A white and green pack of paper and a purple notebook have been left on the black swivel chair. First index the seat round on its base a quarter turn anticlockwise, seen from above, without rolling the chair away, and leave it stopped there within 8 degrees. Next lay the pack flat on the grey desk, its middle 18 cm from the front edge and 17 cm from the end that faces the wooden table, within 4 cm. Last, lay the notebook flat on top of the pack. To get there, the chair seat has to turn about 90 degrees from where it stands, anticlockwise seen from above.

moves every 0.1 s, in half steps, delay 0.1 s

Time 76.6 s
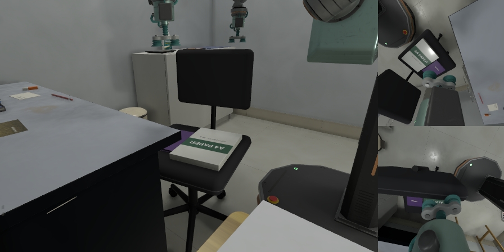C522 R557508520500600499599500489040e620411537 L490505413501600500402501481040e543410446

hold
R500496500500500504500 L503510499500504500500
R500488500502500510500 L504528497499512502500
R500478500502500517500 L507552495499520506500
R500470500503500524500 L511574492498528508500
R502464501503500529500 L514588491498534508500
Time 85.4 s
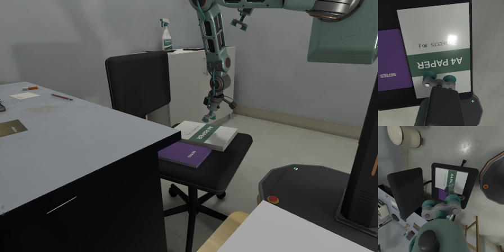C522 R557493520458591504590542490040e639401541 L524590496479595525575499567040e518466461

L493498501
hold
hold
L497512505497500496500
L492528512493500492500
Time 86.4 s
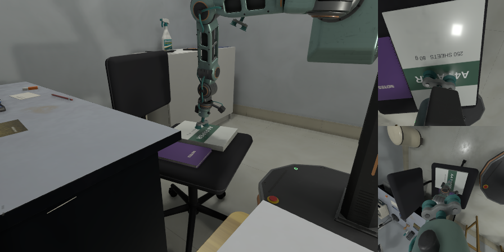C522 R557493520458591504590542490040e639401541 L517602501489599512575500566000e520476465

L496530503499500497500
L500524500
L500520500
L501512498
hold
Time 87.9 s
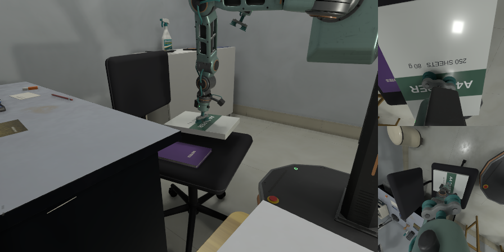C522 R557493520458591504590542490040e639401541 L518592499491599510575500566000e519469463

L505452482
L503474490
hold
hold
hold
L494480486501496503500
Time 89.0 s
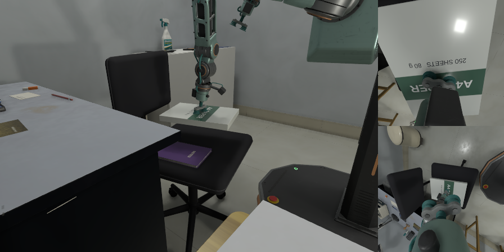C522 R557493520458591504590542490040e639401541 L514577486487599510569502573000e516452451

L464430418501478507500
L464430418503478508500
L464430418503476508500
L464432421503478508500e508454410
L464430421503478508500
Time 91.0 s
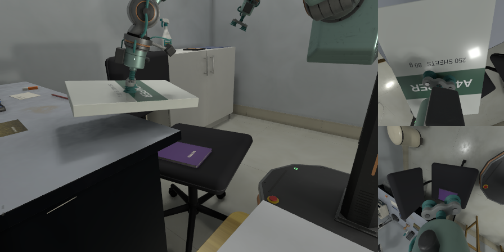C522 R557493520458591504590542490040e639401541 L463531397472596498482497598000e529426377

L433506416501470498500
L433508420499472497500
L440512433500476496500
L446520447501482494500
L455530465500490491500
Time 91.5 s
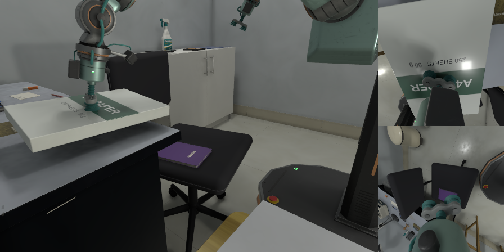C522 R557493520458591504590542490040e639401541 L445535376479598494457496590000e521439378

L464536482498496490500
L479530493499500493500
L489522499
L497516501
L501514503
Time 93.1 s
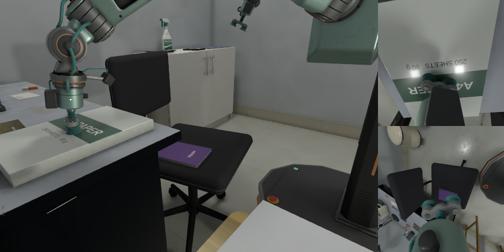C522 R557493520458591504590542490040e639401541 L436549371488599493453500588040e511457386

L502490501
L503474499500500500500
L510456503500502504500
L520446508500502509500
L544442520499506515500
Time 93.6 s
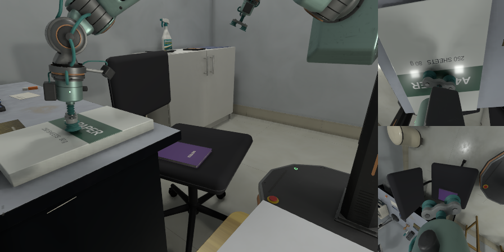C522 R557493520458591504590542490040e639401541 L437543371486599493453499588040e513452385

L563446535498510521500
L578464549496516521500
L586484560494522515500
L585500567492524512500e536434517
L583512570492524512500e519432559
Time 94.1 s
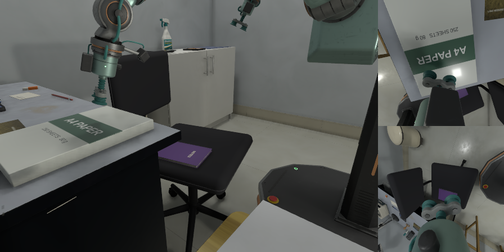C522 R557493520458591504590542490040e639401541 L454532381469595494464494593040e528432373

L577524574494524508500e500444583
L570536574494524503500e487472577
L562548577495524502500e478500556
L555558576497526501500e471518543
L547562574498526499500e464530540
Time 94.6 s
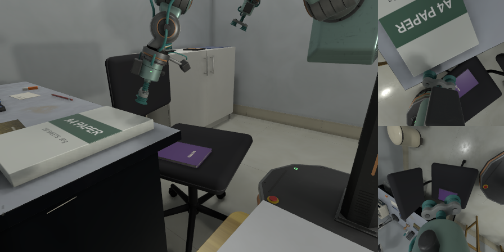C522 R557493520458591504590542490040e639401541 L474539400461592495485499599040e528421390

L543566574496524498500e458540541
L539568577497524496500
L536570575497524496500
L534572574499524497500
L532574573500522496500
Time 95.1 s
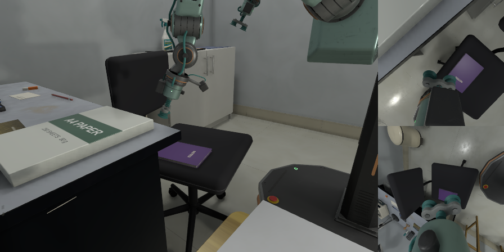C522 R557493520458591504590542490040e639401541 L485557420463593501508502600040e517432403

L532574573500522496500
L532572573499524497500
L533572571499524497500
L531572570499524497500
L531570570501522498500
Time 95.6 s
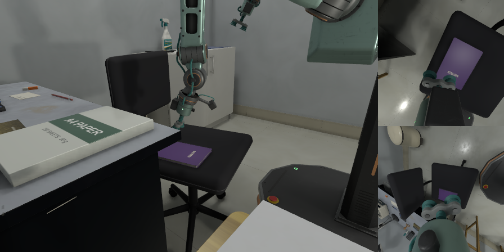C522 R557493520458591504590542490040e639401541 L494577440467594508529503596040e509450422

L528564564501520498500
L523548548501516498500
L515532532500512500500
L507514517
hold
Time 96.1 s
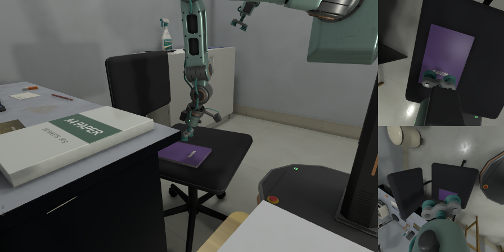C522 R557493520458591504590542490040e639401541 L501592454470594513545502590040e508464436

L500500500
L500500500
L499502502501500498500
L495510504498500495500
L489524508496500491500
L481540515492500485500
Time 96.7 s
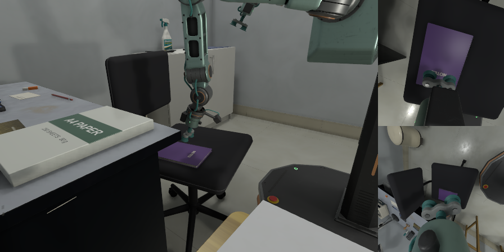C522 R557493520458591504590542490040e639401541 L501594455471595513545502589040e508466437

L477552518490500479460
L478554516492500480500
L485550512494500486500
L492538507
L496530503499500497500
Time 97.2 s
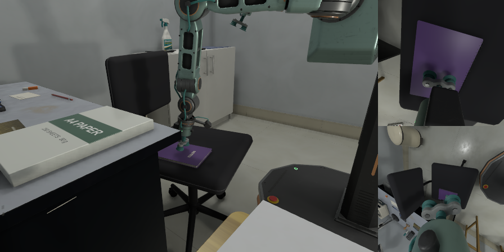C522 R557493520458591504590542490040e639401541 L496607459486599506546501589000e509477442

L500524500
L500520500
L500512500
hold
hold
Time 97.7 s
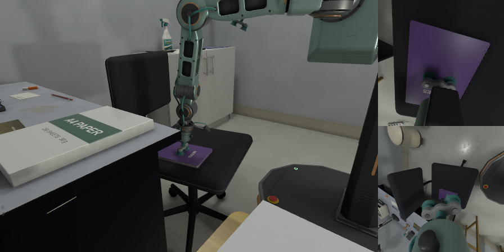C522 R558493520458591504590542490040e639401541 L495612460488599506546501589000e509482443

hold
L500498500
L500488500
L500474500
L501462498
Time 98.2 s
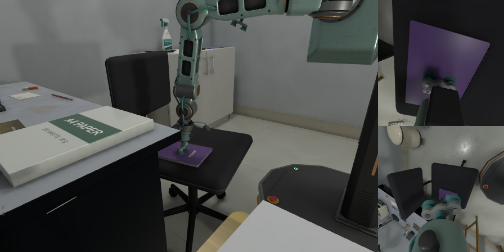C522 R557493520458591504590542490040e639401541 L495611460488599506546501589000e509482443

L505446496
L505436494e495442479
L509428487
L512426481
L512440481
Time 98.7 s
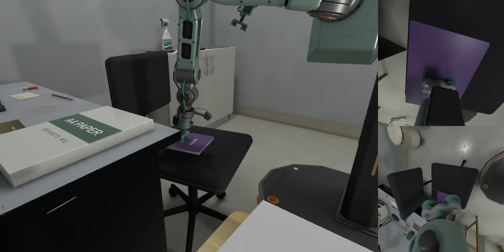C522 R557493520458591504590542490040e639401541 L497595457488599506546501589000e508468439

L509458487
L505478494
hold
hold
hold
L497480492503494504500
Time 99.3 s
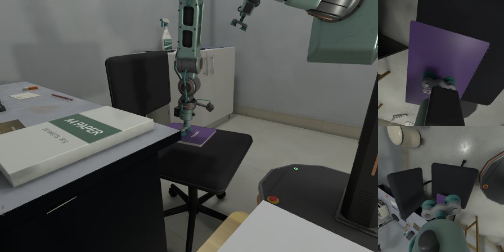C522 R557493520458591504590542490040e639401541 L498588455488599505546501589000e509459435

L492458480503490506500
L488432467503484508500
L486414457503478508500
L485404451504476509500
L484402449503474511500
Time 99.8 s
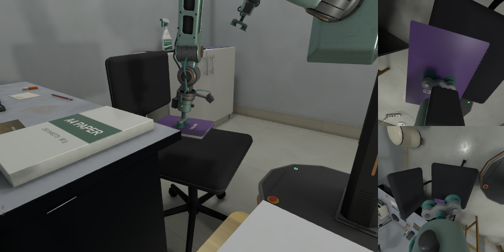C522 R557493520458591504590542490040e639401541 L496575449483598505535501594000e510447427

L483402451503474511500
L481400450504474509500
L480400447504474509500
L478404443506472510500
L470410437506470510500
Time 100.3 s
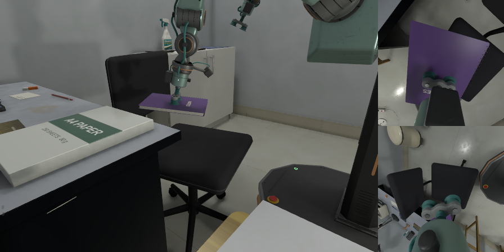C522 R557493520458591504590542490040e639401541 L491549435474597504512499599000e521425408

L463418431505468507500
L454430424506466505500
L445442420507464504500e534484443
L439458417506462501500e520498452
L436472415504462500500e507504479
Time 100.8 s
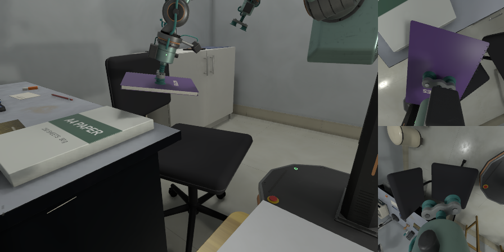C522 R557493520458591504590542490040e639401541 L480528416469595502482492598000e534415390

L431486412504462497500e491510500
L428496413504464497500
L427506415504464497500
L427512415504464497500
L427514415501464498500
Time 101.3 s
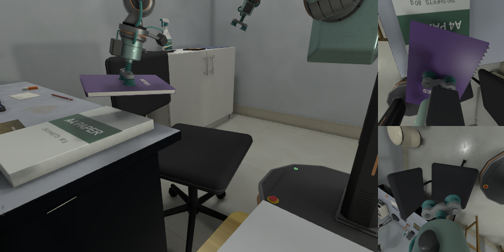C522 R557493520458591504590542490040e639401541 L462526394473596496449489585000e531420386

L428516418499464497500
L432520427500468496500
L439528439500476491500
L449540460498484486500
L459546479497492485500
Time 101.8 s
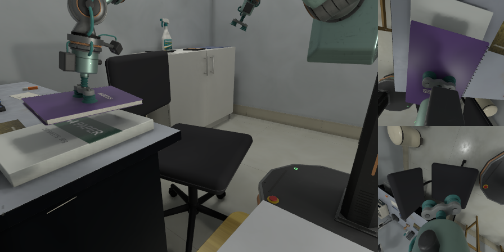C522 R557493520458591504590542490040e639401541 L443531373482598491426492567000e519437385

L475542492498498490500
L488532498497500496500
L496526498498500499500
L500522500
L500514500
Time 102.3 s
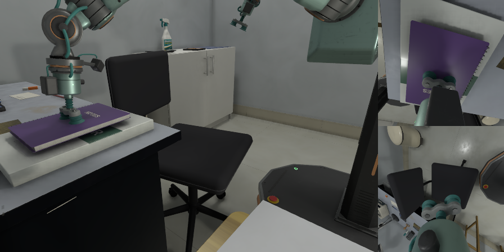C522 R557493520458591504590542490040e639401541 L437542370492599489423500564000e511452390

hold
hold
hold
L500502500502500501530
hold
hold
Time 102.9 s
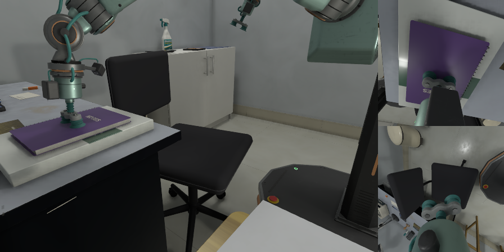C522 R557493520458591504590542490040e639401541 L437543370492599488423501564000e510453391

hold
hold
L500500500
L500498500
L500486500
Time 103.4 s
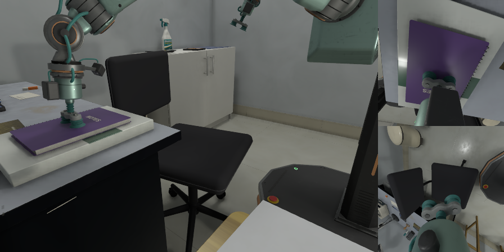C522 R557493520458591504590542490040e639401541 L437544370491599489423500564040e510453390

L502470501
L512454504499502506500
L528442508499502515500
L554440517500502522500
L580444524501502525500
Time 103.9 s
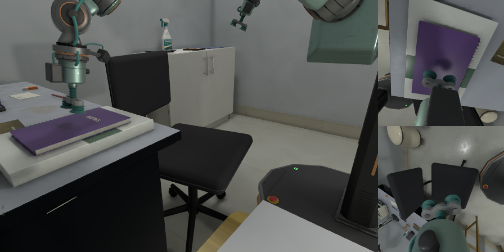C522 R557493520458591504590542490040e639401541 L441533371483598489424494565040e515443388

L590454526501502525500
L586464524500502522500e574418480
L569476520498500517500e552434513
L547484513499500511500e531454523
L523492507e515476515
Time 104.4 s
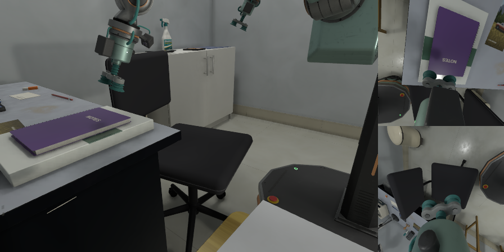C522 R557493520458591504590542490040e639401541 L462523377463592489427479566040e534419379

L506498501502500501500e503492506
L500502500
hold
hold
hold
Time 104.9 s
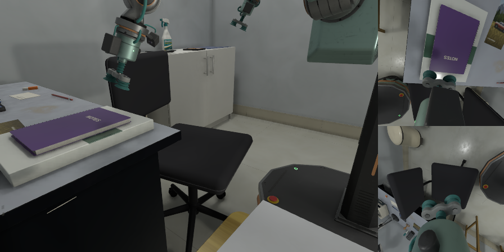C522 R557493520458591504590542490040e639401541 L464523378462592490428478565040e536416381

hold
hold
hold
hold
hold
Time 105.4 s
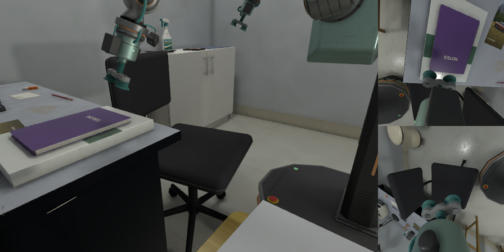C522 R557493520458591504590542490040e639401541 L464523378462592490428478565040e536416381

hold
hold
hold
hold
hold
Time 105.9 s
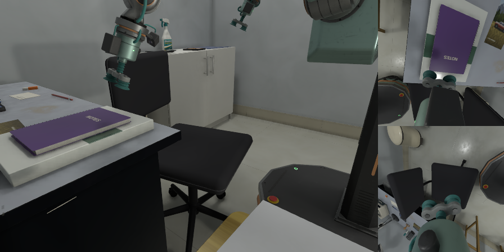C522 R557493520458591504590542490040e639401541 L464523378462592490428478565040e536416381

done
